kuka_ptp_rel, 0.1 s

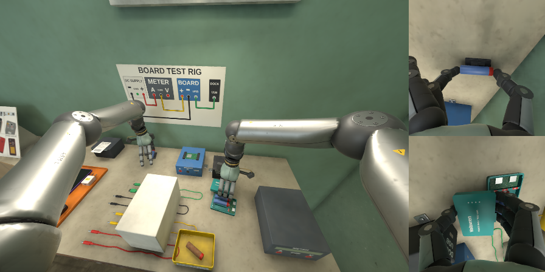R joints 103 8 -116 85 -67 25 -7, 513 -16 30, -16 3 -99, -98 12 17, 64, tips 0 -44 145, 23 38 146, 0 38 146, -23 38 146. L joints 98 33 -130 41 -67 38 -61, 670 440 29, 3 -12 -99, 96 27 -1, 62, tips 0 40 145, 23 -103 129, 0 -39 147, -23 -99 132. Torso joints 673. Base. Camera 140 18 595, 79 15 -59, 18 -98 0

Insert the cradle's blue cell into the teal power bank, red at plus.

R: GRIP(49.0)
L: GRIP(46.4)
L: SET_thumb({thumb_x 0.0, thumb_y -4.4, thumb_z 0.0})
L: SET_index({index_x 0.0, index_y 2.8, index_z 1.7})
L: SET_middle({middle_x 0.0, middle_y 7.3, middle_z -1.4})
L: SET_ring({ring_x 0.0, ring_y 2.9, ring_z 2.3})
